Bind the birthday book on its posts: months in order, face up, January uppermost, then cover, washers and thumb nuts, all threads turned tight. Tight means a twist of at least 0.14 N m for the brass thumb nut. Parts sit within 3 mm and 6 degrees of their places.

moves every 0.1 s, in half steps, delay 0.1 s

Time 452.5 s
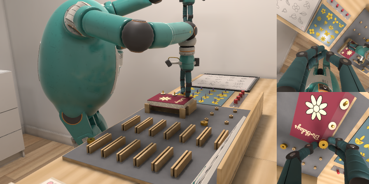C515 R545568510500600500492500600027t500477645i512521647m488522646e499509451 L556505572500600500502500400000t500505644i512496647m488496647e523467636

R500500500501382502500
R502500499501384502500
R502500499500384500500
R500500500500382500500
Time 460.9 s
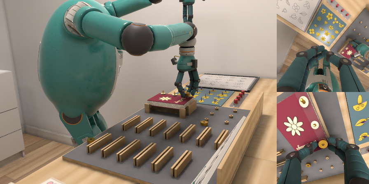C515 R545569510500600500571500570028t500477645i512522647m488521646e498511452 L556505572500600500502500400000t500505644i512496647m488496647e523467636

R500500500501392502500
R499500498499390503500
R501500497500390500500
R500500500500390500500
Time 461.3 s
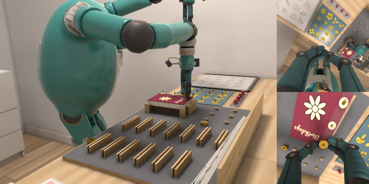C515 R545569510500600500496500600028t500477645i512522647m488521646e499509452 L556505572500600500502500400000t500505644i512496647m488496647e523467636

R500500500501392502500
R500500500501392502500
R502500499500390500500
R500500500500390500500e503486501
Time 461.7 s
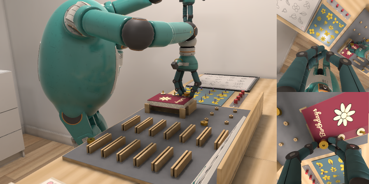C515 R545569510500600500424500565028t500477645i512522647m488521646e499508451 L556505572500600500502500400000t500505644i512496647m488496647e523467636

R500500500500398500500
R500498500500436500500
R500500500
hold
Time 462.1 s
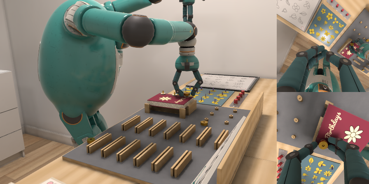C515 R545569510500600500401500511028t500477645i512522647m488521646e499505451 L556505572500600500502500400000t500505644i512496647m488496647e523467636

R500500500500500500500
hold
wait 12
R497500499t500504500i500496500m500496500
Ri500495500
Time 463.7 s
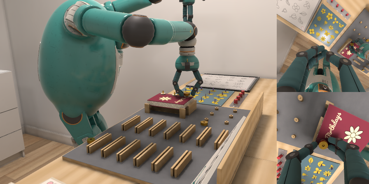C515 R545569510500600500401500511026t500478645i512521647m488521646e499505451 L556505572500600500502500400000t500505644i512496647m488496647e523467636

Rt500505500i500495500m500496500
Rt500499500i500495500m500496500
Rt500499500i500495500m500496500
Ri500495500m500499500
